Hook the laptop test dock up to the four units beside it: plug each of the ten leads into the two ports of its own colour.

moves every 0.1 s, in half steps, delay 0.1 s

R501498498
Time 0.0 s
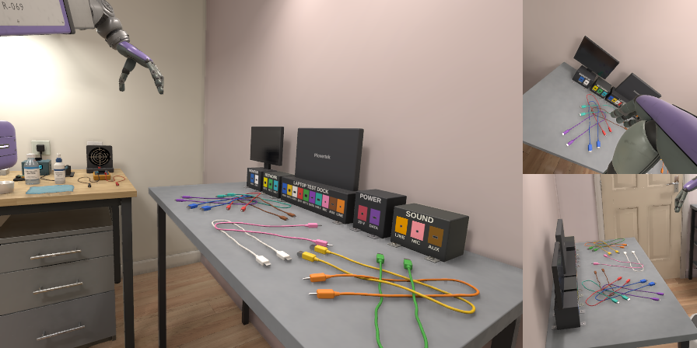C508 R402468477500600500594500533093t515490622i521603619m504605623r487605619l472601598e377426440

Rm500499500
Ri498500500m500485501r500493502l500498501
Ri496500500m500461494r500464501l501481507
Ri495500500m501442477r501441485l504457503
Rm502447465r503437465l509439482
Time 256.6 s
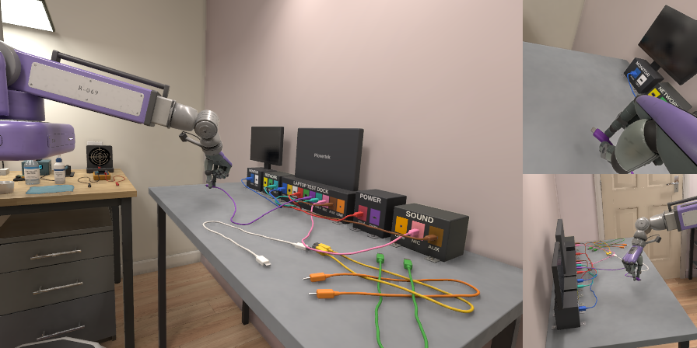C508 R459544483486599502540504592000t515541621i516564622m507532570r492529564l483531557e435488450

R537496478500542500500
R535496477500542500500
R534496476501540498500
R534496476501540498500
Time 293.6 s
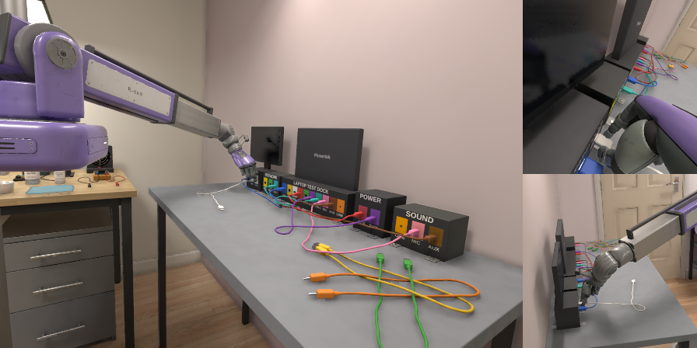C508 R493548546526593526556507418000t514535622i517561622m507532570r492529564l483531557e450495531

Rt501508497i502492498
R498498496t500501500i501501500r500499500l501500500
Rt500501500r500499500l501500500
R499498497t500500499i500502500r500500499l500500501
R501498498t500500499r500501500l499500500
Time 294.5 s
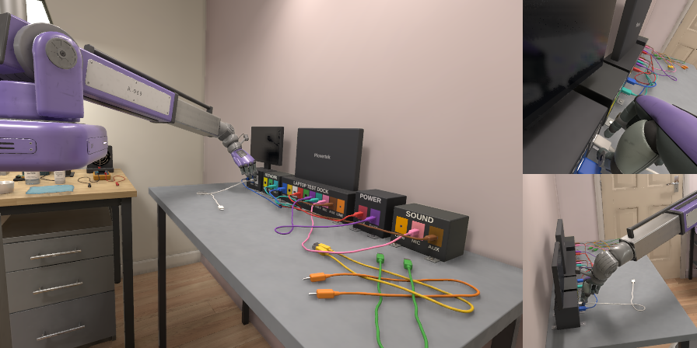C508 R492546545526593526556507418003t514531622i517565623m507532570r492529565l482531556e450494531

R456458454499472502500t500498500i499501500m500501510r499501507l501499506
R457474445499456502500t501499500m500502513r499501506l500500510
R471486449497444501500m500502511l500500508
R484494457497438501500i499500500m499503508r500501503l499501507
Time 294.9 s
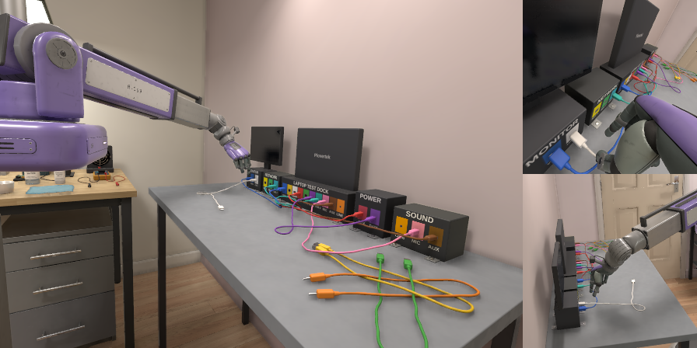C508 R484539537519593530573507432007t514528622i516566623m507533580r492530571l483531563e442487518

R493498462497436501500r500501503l500501505
R494500464497438501500m500502503r500501503l500502505
R496500465497438501500m500501502r499501503l500501502
R496500465497436501500l500501502
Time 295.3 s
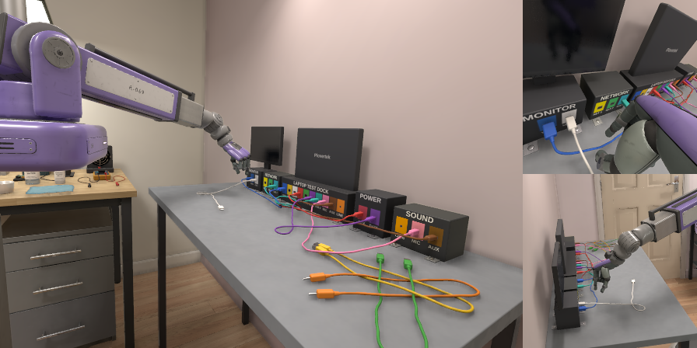C508 R482539530504594533595507469008t515528622i515566623m506536586r492531576l482532569e440486499

R496500465498436499500r500500501l500501502
R496498465498436499500r500500501
R495498466497438498500
R495500466497438498500
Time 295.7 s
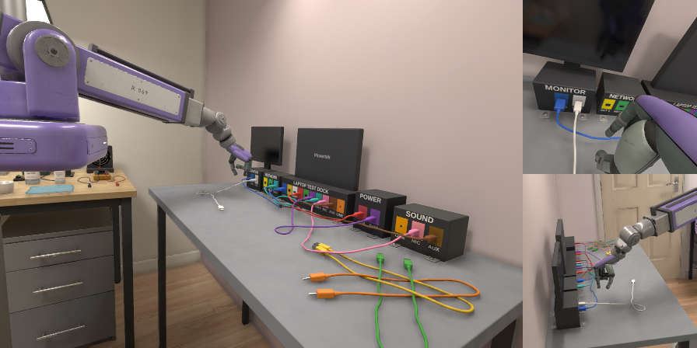C508 R480539523490595530599506513008t515528622i515566623m506536587r491532578l481532570e443486482

R493502465497436498500
R495500466498436499500
R495500466498434499500
R494500468498434496500
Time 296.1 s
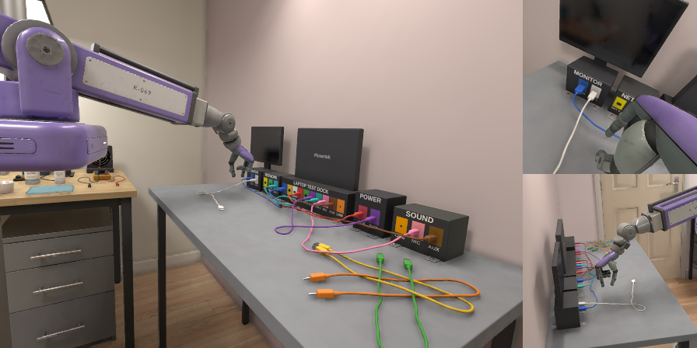C508 R479539516480596521584506554008t515528622i515566623m506536587r491532578l481533570e450486470

R492500467498434496500
R491500469499436497500
R492500467499436497500
R492500467499436497500
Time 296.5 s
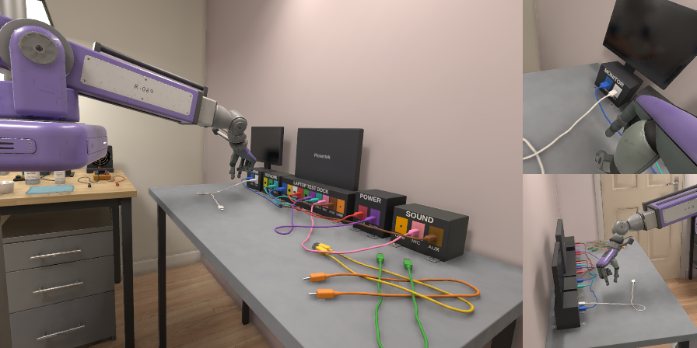C508 R477540510475596510552505585008t515528622i515566623m506536587r491532578l481533570e458486463

R492500467499436497500
R491500469499436497500
R490500468500436496500
R490502468501434494500
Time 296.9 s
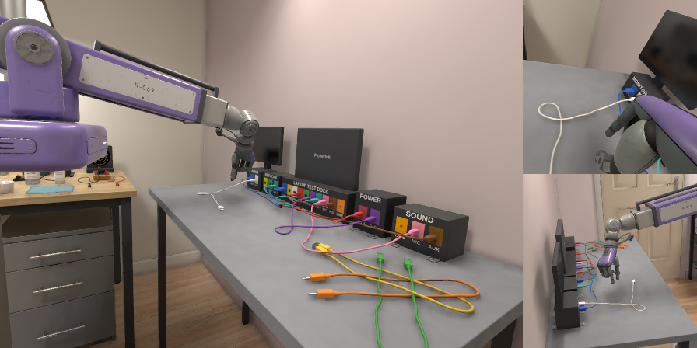C508 R476540503476597499511504599008t515528622i515566623m506536587r491532578l481533570e467486461

R489504465503436492500
R489504465503436492500
R489504465501436491500
R491506466500436493500
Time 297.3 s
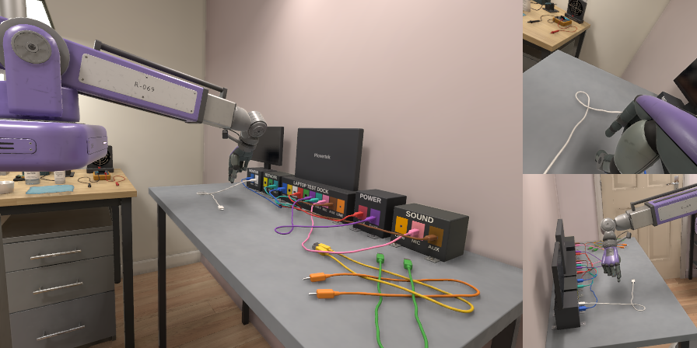C508 R474541496484598493467502594008t515528622i515566623m506536587r491532578l481533570e474487460

R490508468500436493500
R489510465499436494500
R489510465498436496500
R489512465497436498500
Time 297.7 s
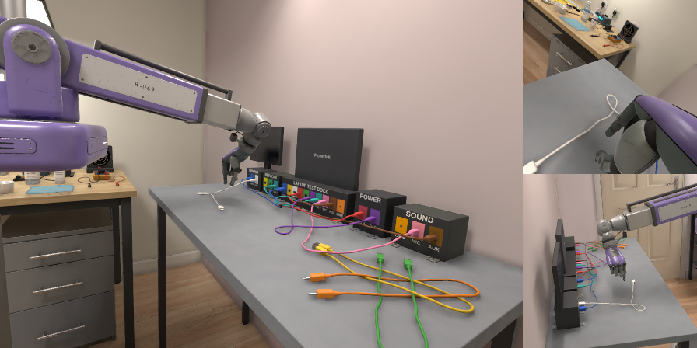C508 R472543490494599489430504571008t515528622i515566623m506536587r491532578l481533570e477488463

R489512465496436500500
R489512465494436501500
R490512463495436504500
R492512467495440504500
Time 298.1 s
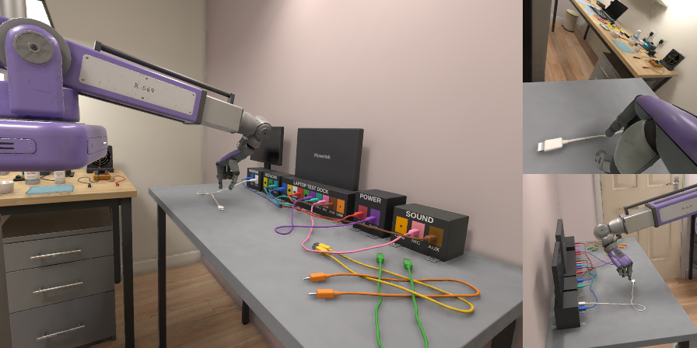C508 R470545483500599486406505534008t515528622i515566623m506536587r491532578l481533570e478490468

R491512469495444504500
R493508474496454502500
R494506480499466502500
R497502486500478500500
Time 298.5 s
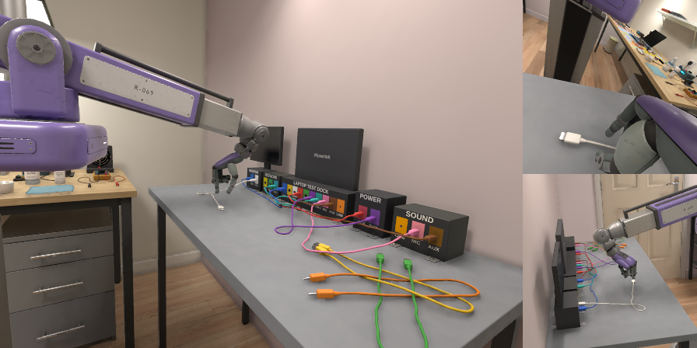C508 R469548478502599485400502499008t515528622i515566623m506536587r491532578l481533570e477492473

hold
hold
hold
R499508487498490499500
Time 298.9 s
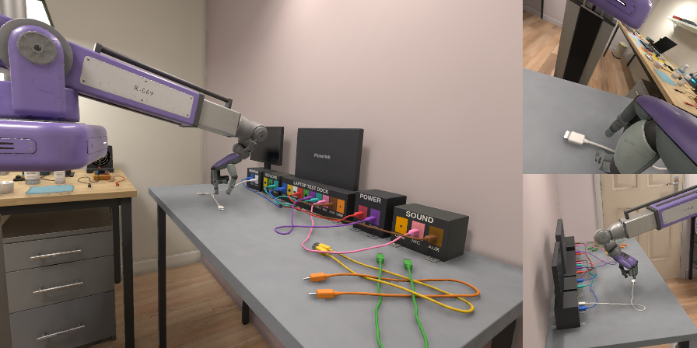C508 R468548477504599485400502492008t515528622i515566623m506536587r491532578l481533570e475493474

R497516475500480500500
R498524466499472502500
R499528464499470502500
R499530468500476500500
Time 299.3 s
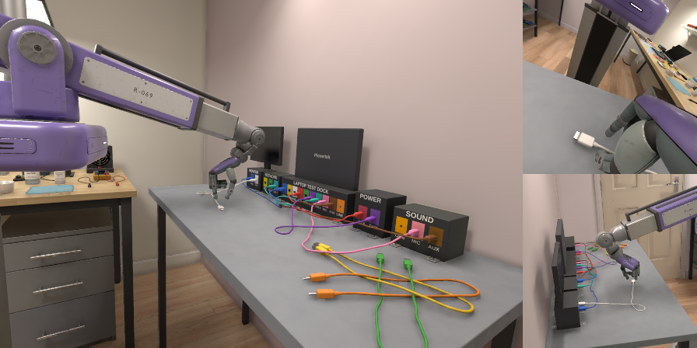C508 R468552472505599485403502478008t515528622i515566623m506536587r491532578l481533570e474496473

R499530476500484500500
R501524484498490499500
R501518491
R500510496
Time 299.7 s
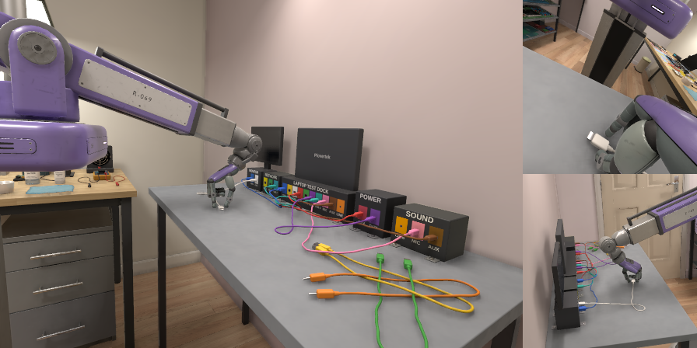C508 R468558468507599485406502467008t515528622i515566623m506536587r491532578l481533570e472501472

Rt500501501i500498500
Rt500503501i500495499
hold
Rt500504500
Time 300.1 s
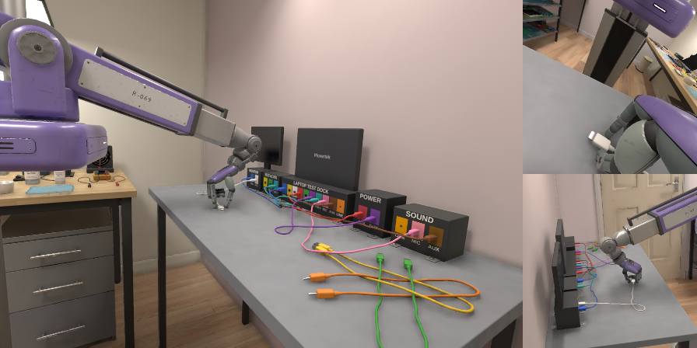C508 R468558468508599485406502467006t515529622i516563622m506536587r491532578l481533570e471501472

Rt500505500i500501500
Ri499503501
Rt500505500
Rt501506500
Rt500507500i500498500
Ri501496499
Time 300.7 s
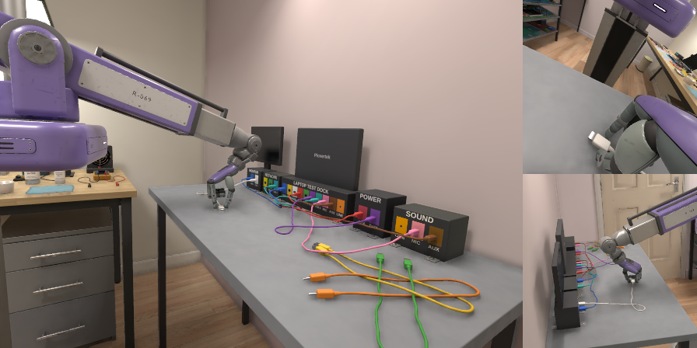C508 R468558468508599485406503467005t515530623i515565623m506536587r491532578l481533570e471501472

Rt501508499i501495499
Rt500509499
Ri499503501
Rt501509497i500501500m500500499r500499499l501500499
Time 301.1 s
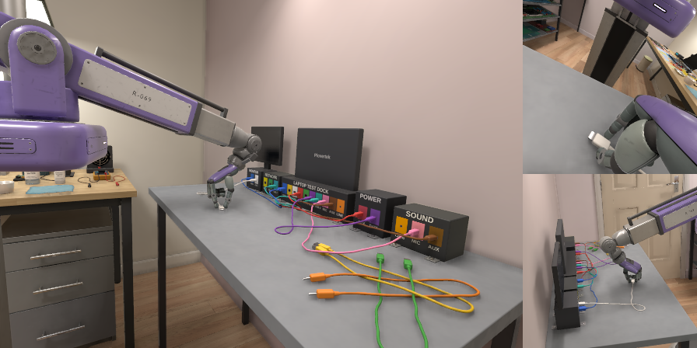C508 R468558468508599485406503467001t515533623i516562622m506536587r491532578l481533570e471501472

Rt501514494i501491498m500498496r500499496l502499497
Rt502519492i503482495l502499496
Rt502517493i503482495m500498496r500499496l502499496
Ri503482495m500498496r500499496l502499496
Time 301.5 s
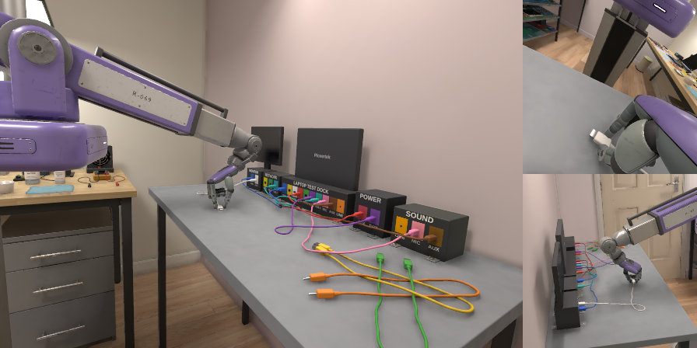C508 R468558468508599485406502467000t515537622i516563622m506535583r491531575l482532567e471501472

Rm500498496r500499496l501499496
Rm501499496r500499496l501499496
Rm501499496r500499496l501500496
Rm500499496r500499496l501500496
R498494499502502501500t501516494m500499496r500499496
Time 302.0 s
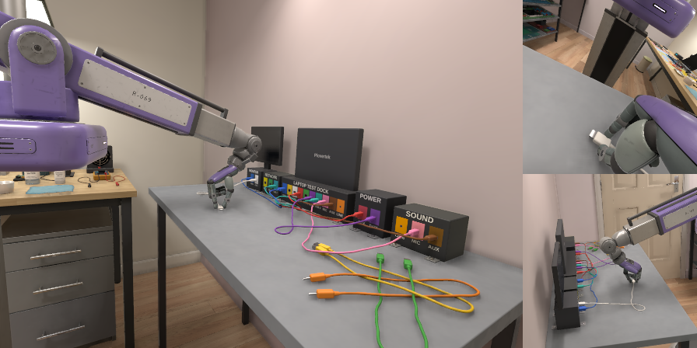C508 R468558468508599485406502467000t515536622i516562622m507533578r492530571l483530562e471501472

R499476497502504501500m500499496r500499496l500500498
R503460499500512500500t501513495i502486496m500499496r500500496l500501498
R509456501501524498500t501508497i501492498m500500496r500500496
R515462502501538498500t501506498i500494498
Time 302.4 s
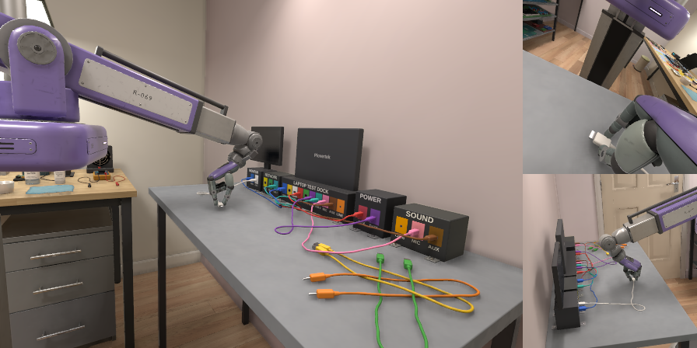C508 R468554468507599485405502470000t514536622i516562622m507532574r492529567l483530558e472498471

R520470503501550498500m500501498r500500497
R523478505500556500500i501492498
R523484505502558501500
R524488503502558501500t502509497i502490498
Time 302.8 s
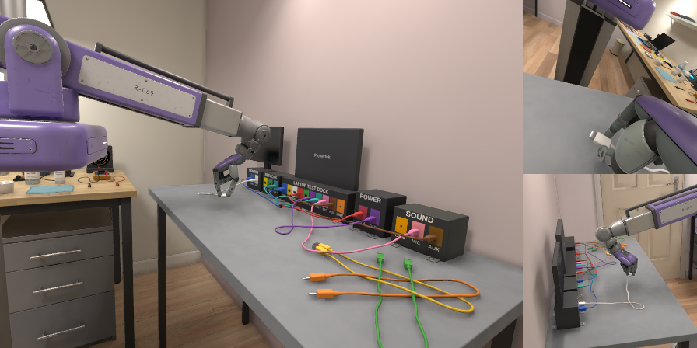C508 R472548469503599484400503502000t514536622i516563622m507532571r492529564l483531556e478492465

R522488502500558500500t502511496i502488497
R522490502500558500500t502513495i502486496
R522492502502558501500t502515494i502485495
R522494502502558501500t503517493i502483495
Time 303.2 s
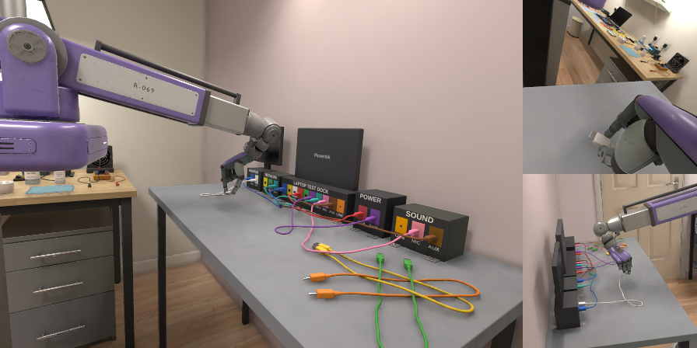C508 R476546470496599484409503541000t514536622i516562622m507532570r492529564l483531556e484491457

R521494504503558499500t503515494i502485496m500500499
R521496504501556498500t503517493i502483495
R522496502501558498500t503516494
R522498502502558501500
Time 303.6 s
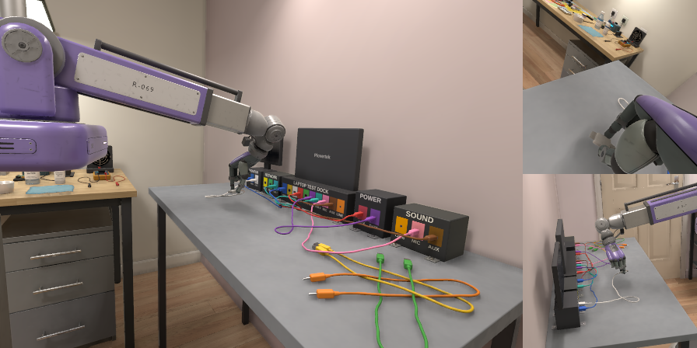C508 R481545471490599488433502574000t514536622i516562622m507533570r492529564l483531556e485490448

R522498502502558501500
R522498502502556501500
R522498502500556500500
R522500502500558500500
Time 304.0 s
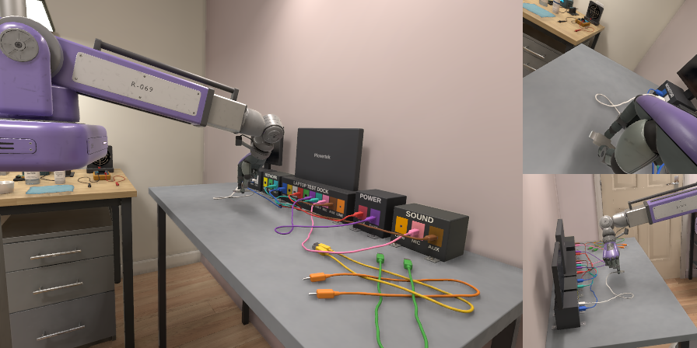C508 R485545472485599493468502595000t514536622i516562622m507532570r492529564l483531556e483490440

R524500503500558500500
R527500505500558500500
R529498506501558498500
R531498507501558498500
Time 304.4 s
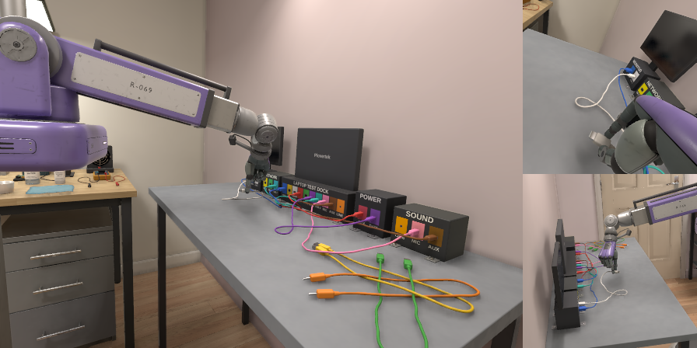C508 R491545474482598499508502600000t514536622i516562622m507532570r492529564l483531556e478490436

R532498508501558498500
R534500510501556498500
R531500510501556498500
R530498509501558498500
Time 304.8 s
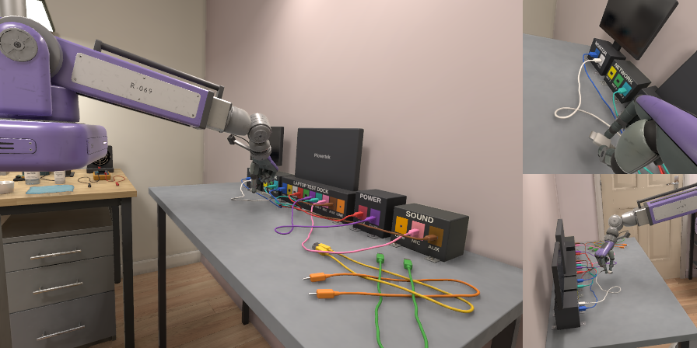C508 R497545476484598507547501588000t514536622i516562622m507532570r492529564l483531556e474490436

R529498511501558498500
R526498511499558497500
R522500509498558499500
R519500507498558499500
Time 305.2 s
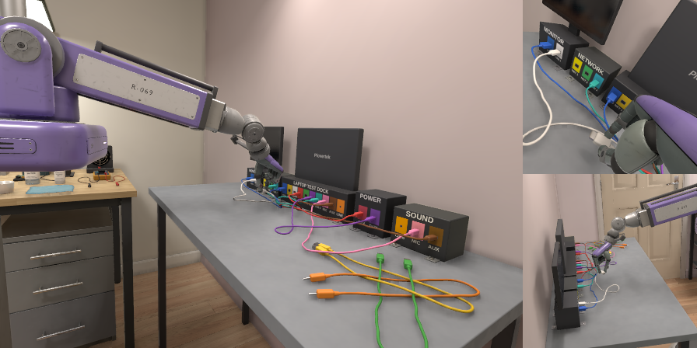C508 R504545478488598513578501562000t514536622i516562622m507532570r492529564l483531556e469490440

R517500506501558498500
R516498505501558498500
R511498505498558499500
R511498502498558499500
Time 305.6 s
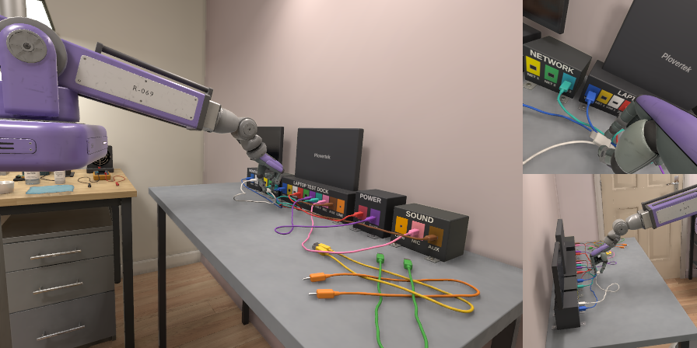C508 R508545480494598517596501527000t514536622i516562622m507532570r492529564l483531556e464490447

R507498500499560497500
R507498497501558498500
R505500496501560498500
R505500496500560500500
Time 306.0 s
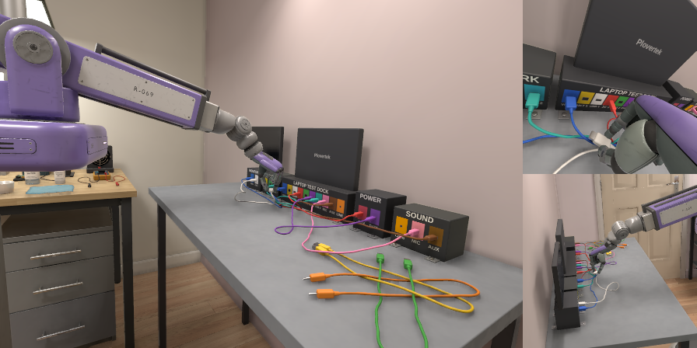C508 R510545480502598518599500487000t514536622i516562622m507532570r492529564l483531556e461490456

R507500497498558499500
R508500498498558499500t503515494i503482494
R511502497500558500500
R510502499500556500500
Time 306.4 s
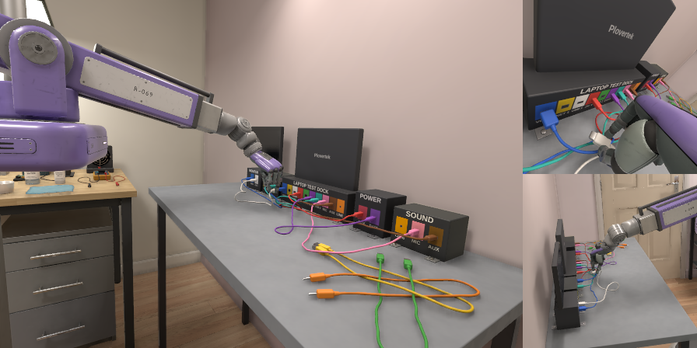C508 R512545480510598516586500448000t514536622i516561622m507532570r492529564l483531556e463491467

R512502500500550500500
R511502502500542500500
R511500502500532500500
R506500501499520502500t502512496i501490497
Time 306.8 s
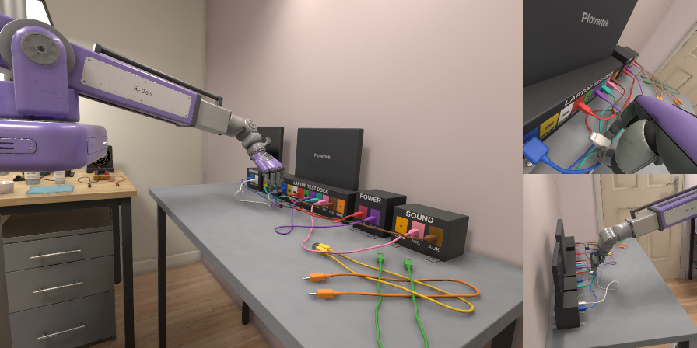C508 R514546480515598512562500422000t514535622i516560622m507532570r492529564l483531556e468492476

R503498499499510502500t502508498i501496499
hold
R499498497
Rt501507498
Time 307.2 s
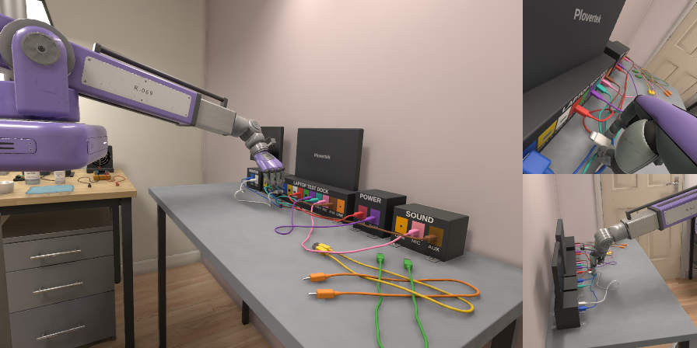C508 R515546480516598510554499416000t515535622i516562622m507532570r492529564l483531556e471492480

R501500498
R513500506502502501500
R525502513503504502500
R534502521505506503500
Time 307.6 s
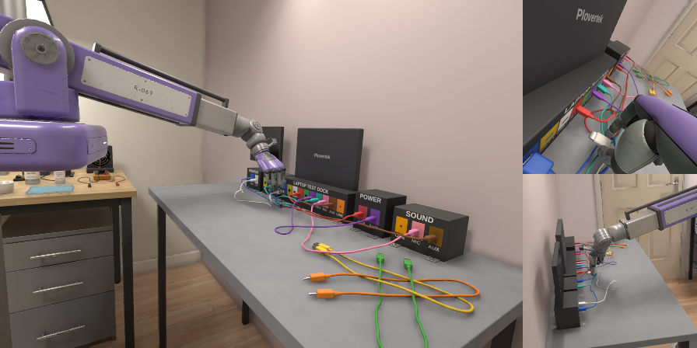C508 R517546481515598510554500416000t515535622i516563622m507532570r492529564l483531556e472492480

R536504522507506504500
R531502519507504504500
R523502512505502503500
R516500508502502501500
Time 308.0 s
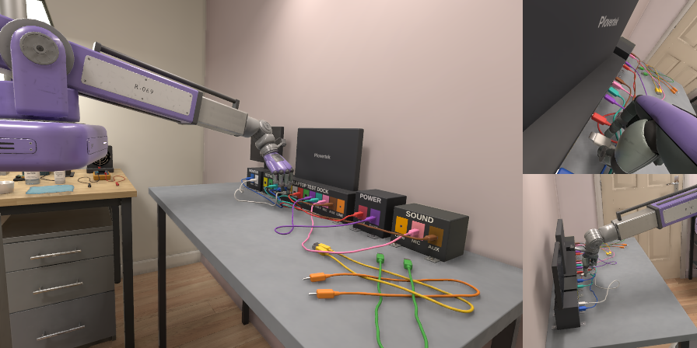C508 R523547486513598513551505414000t514535622i516563622m507532570r492529564l483531556e480492484

R511500505
R506498501
R504498500
R504498500
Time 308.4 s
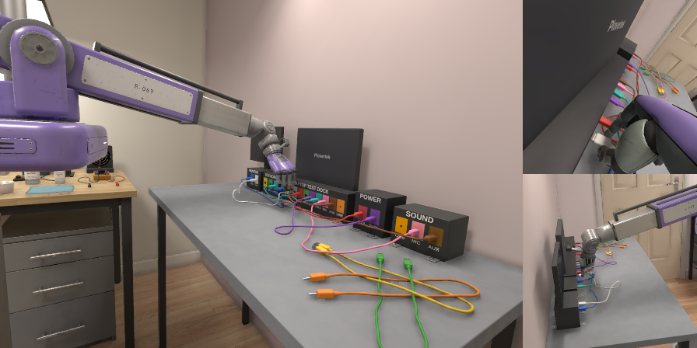C508 R525547487513598513550505413000t514535622i516563622m507532570r492529564l483531556e483492486

R503498502
Rt503507498i501492498
R502500501t504509497i501490498
R501500498t502506498i500493499
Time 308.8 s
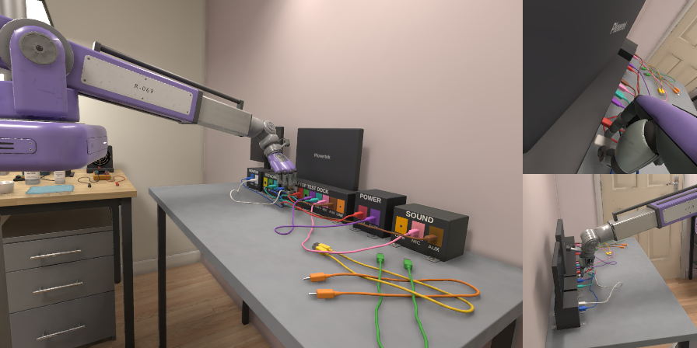C508 R526547488513598513550505413000t514535622i516562622m507532570r492529564l483531556e484492486

hold
hold
Rt501510498i501491498
hold
